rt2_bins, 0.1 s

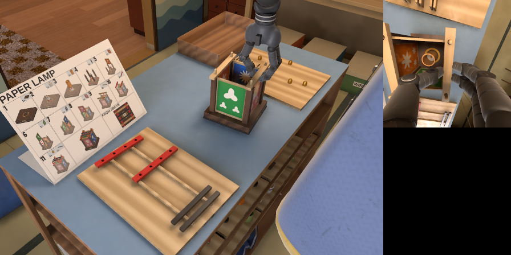R 642 -315 202, -3 -2 -100, -91 -41 4, 13, tips 0 -17 176, 15 19 177, -15 18 177. Base. Camera 29 404 797, 60 -43 -68, -58 -81 0

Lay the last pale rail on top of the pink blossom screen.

0 128 128 127 128 128 128 255 128 127 129 128 127 128 128 128 128 128 128 128
